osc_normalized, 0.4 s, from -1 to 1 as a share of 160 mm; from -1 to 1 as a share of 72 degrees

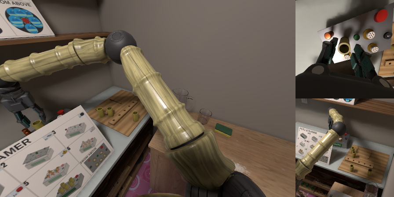R 773 168 181, 1 1 -100, 0 -100 -1, 50. Base. Camera 121 -53 574, 66 -50 -56, -60 -80 0

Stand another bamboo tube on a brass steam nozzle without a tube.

[0.048, -0.435, 0.060, -0.005, 0.002, 0.059, 0.05, 0.000, 0.000, 0.000]
